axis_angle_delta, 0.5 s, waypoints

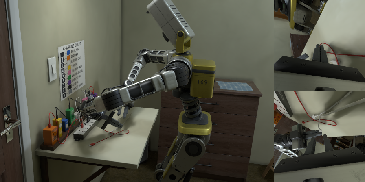R 346 36 92, -6 83 -56, -72 -43 -55, 27. L 339 100 55, -72 -42 -56, 49 28 -83, 1. Base. Camera -22 1434 672, 19 -94 -29, -98 -21 3

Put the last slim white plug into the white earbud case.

right position: 0.0 0.6 -1.5; rotation: 0.03 -0.42 -0.91 0.3
left position: 0.0 0.0 0.0; rotation: -0.17 -0.60 -0.78 0.1; gripper: 0.0
base: 0.0 0.0 0.0
